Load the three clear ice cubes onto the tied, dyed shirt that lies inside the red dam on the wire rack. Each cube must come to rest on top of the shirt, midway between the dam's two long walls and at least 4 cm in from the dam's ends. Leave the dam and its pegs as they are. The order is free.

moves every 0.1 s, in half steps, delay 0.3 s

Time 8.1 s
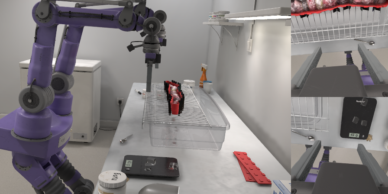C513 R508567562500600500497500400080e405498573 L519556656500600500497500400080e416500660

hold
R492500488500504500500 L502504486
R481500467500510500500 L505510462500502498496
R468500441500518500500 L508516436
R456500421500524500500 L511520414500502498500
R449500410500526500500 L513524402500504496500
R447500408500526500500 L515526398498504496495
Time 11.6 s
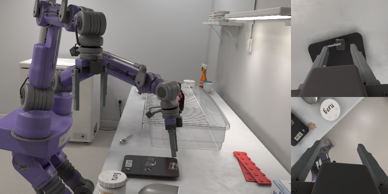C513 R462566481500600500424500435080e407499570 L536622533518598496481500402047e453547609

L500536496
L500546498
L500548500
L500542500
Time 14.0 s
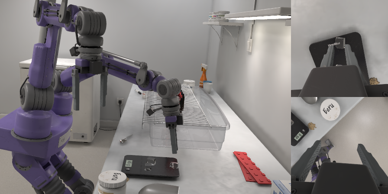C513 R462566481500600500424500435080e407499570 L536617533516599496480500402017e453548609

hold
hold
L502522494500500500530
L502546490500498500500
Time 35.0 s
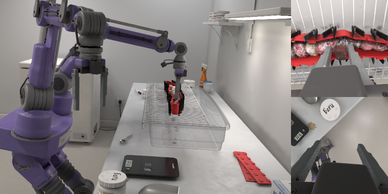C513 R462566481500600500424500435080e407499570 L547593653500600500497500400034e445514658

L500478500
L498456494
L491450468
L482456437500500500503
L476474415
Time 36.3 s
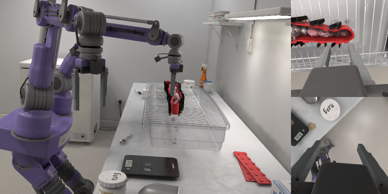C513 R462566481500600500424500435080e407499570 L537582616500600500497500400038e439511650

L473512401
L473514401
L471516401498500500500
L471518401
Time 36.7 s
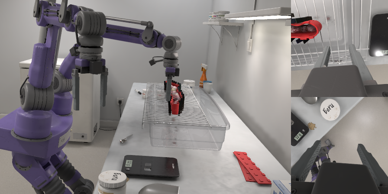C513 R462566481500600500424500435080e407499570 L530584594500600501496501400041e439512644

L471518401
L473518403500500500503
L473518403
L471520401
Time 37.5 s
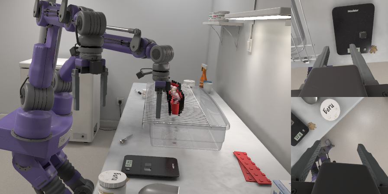C513 R462566481500600500424500435080e407499570 L518592550500600501496501400044e443523624

L482578441498502500503
L489586462
L495586478
L498568490
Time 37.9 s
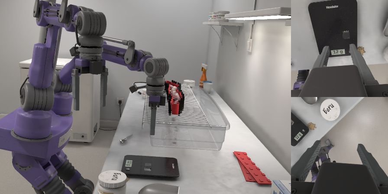C513 R462566481500600500424500435080e407499570 L513604533500600500495500400044e445533613

L498546496
L500524500
hold
L500500500
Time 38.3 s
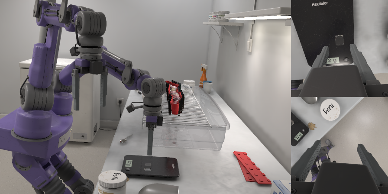C513 R462566481500600500424500435080e407499570 L511621528500600500495500400047e447540608

hold
L500502500
L498518500
L498536500500498500500
L498546500
L500548500
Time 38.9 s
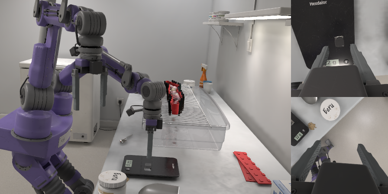C513 R462566481500600500424500435080e407499570 L511623528500600500495500400047e447541608

L500542500
L500530500
L500516500
hold
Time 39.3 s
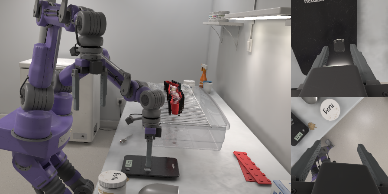C513 R462566481500600500424500435080e407499570 L511632528500600500496500400047e448544606

hold
L500500500500500500470
hold
hold
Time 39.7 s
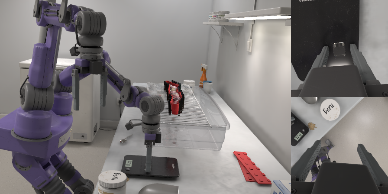C513 R462566481500600500424500435080e407499570 L511636528500600500496500400047e448545606

hold
hold
hold
hold
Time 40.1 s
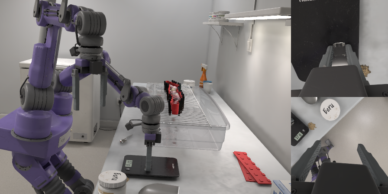C513 R462566481500600500424500435080e407499570 L511636528500600500496500400027e448545606

hold
L500474500
L500448500
L500422502500502500500
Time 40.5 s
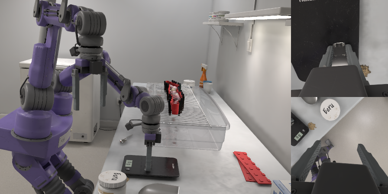C513 R462566481500600500424500435080e407499570 L511636528500600500496500400027e448545606

L502404504500504500500
L504396512500504500500
L507398524500504500500
L513404540500504500500
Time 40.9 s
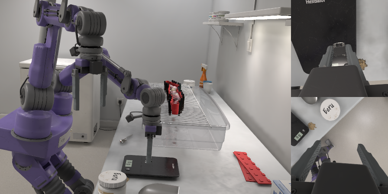C513 R462566481500600500424500435080e407499570 L511626528500600500496500400027e447541607

L518412557500504500500
L524426573500504500500
L528442583500504500500
L529458593
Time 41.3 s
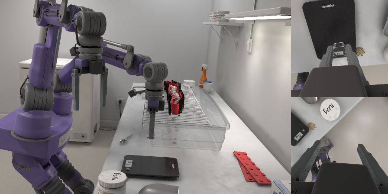C513 R462566481500600500424500435080e407499570 L513603533500600500493500400027e445534612

L531470597500504500500
L531478601
L531484601502504500500
L531486601502504500500
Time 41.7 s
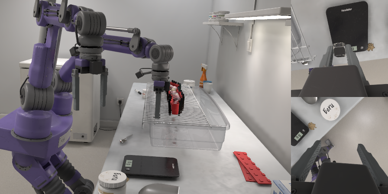C513 R462566481500600500424500435080e407499570 L519590551500600499490499401027e444523624

L533486601502504500500
L533486603500504500500
L533486603500504500500
L533488603500504500500
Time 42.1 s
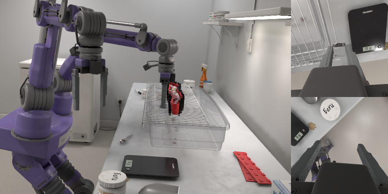C513 R462566481500600500424500435080e407499570 L525586574500600500487500401027e442516635

L533492601502504500500
L533494601502504498500
L533496601500504498500
L531498603500504500500
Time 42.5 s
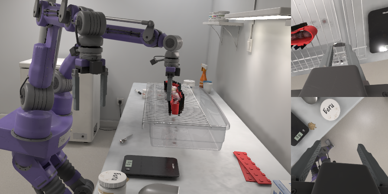C513 R462566481500600500424500435080e407499570 L533583596500600499484499401027e440513644

L531502603502504500500
L531510595502504500500
L528520583
L518530555500502500500
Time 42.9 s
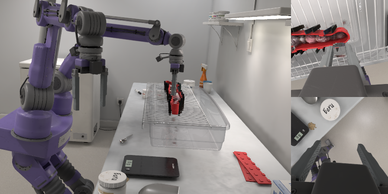C513 R462566481500600500424500435080e407499570 L540582619500600499480499402027e441512650

L507536524
L502524506
hold
L500500500
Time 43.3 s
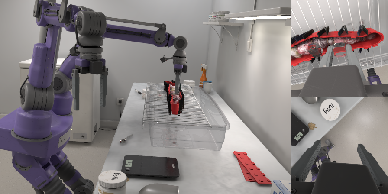C513 R462566481500600500424500435080e407499570 L546586636500600499478499402027e444513654

hold
hold
L500504498
L500506496
L500508496
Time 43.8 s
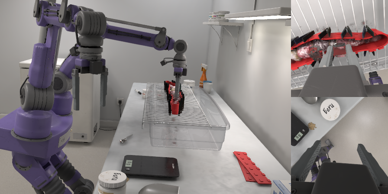C513 R462566481500600500424500435080e407499570 L546589637500600500478500402027e444513655

L500510498
L500510500
L500508500
L500508500
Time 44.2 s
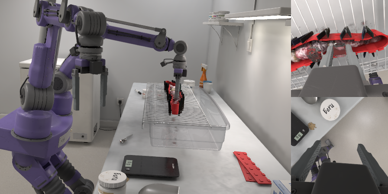C513 R462566481500600500424500435080e407499570 L546591637500600500478500402027e444513654

L500508500
L500508500
L500510500
L500510500
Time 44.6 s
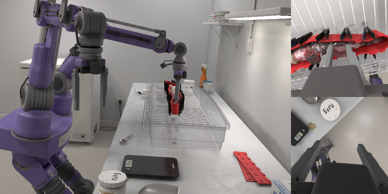C513 R462566481500600500424500435080e407499570 L546593637500600500478500402027e444513654

L500508500
hold
hold
L500500500
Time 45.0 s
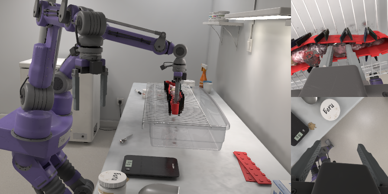C513 R462566481500600500424500435080e407499570 L546594637500600500478500402027e445514654

hold
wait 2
L500500500
hold
hold
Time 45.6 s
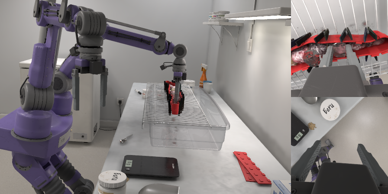C513 R462566481500600500424500435080e407499570 L546594637500600500478500402027e445514654

hold
L500500500500500500510
L500500500500500500509
hold
hold
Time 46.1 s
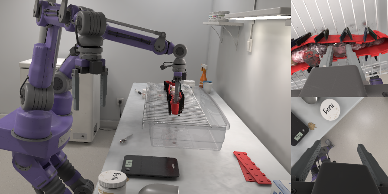C513 R462566481500600500424500435080e407499570 L546594637500600500478500402027e445514654

hold
L500490500
L502474500500500500506
L502456500
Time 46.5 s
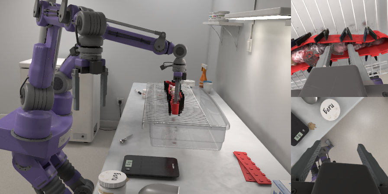C513 R462566481500600500424500435080e407499570 L546594637500600500478500402036e445514654

L500442502500500500523
L490430502
L478422503500500500524
L464426505
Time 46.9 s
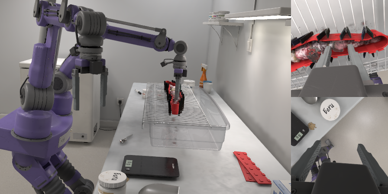C513 R462566481500600500424500435080e407499570 L546589637500600500478500402036e444513654

L452438509500500500508
L454454509
L466468507
L482482503
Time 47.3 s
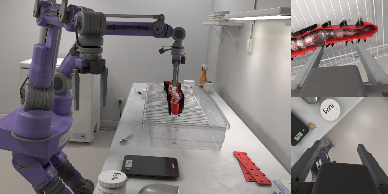C513 R462566481500600500424500435080e407499570 L541573637500600500478500402074e439510655

L494494502
L498500500
hold
hold
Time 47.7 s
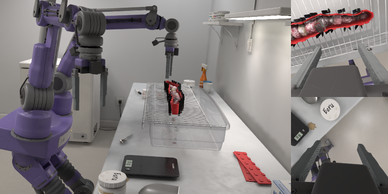C513 R462566481500600500424500435080e407499570 L534565639500600500478500402080e432506657

hold
hold
hold
hold
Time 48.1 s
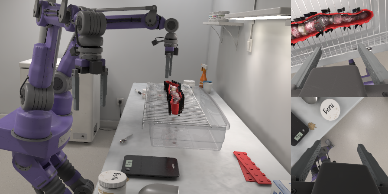C513 R462566481500600500424500435080e407499570 L533565639500600500478500402080e431506657

hold
hold
hold
hold
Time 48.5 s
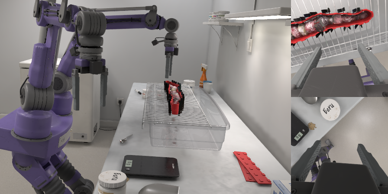C513 R462566481500600500424500435080e407499570 L533565639500600500478500402080e431506657

done
